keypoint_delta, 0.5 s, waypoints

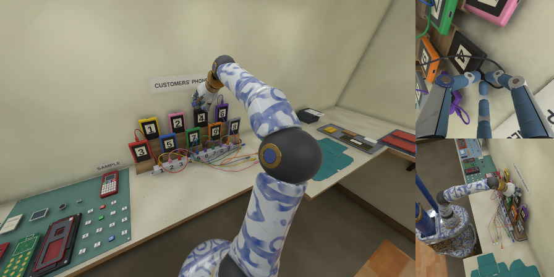R -33 241 644, -34 69 64, -30 -72 62, 9, tips 0 -17 144, 10 3 145, -10 4 145. Base. Head -26 35. Camera 515, 0 57 82, 100 0 0

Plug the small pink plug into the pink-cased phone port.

R509486485509520480493484513t500492502i513510501m489509502 B501499500
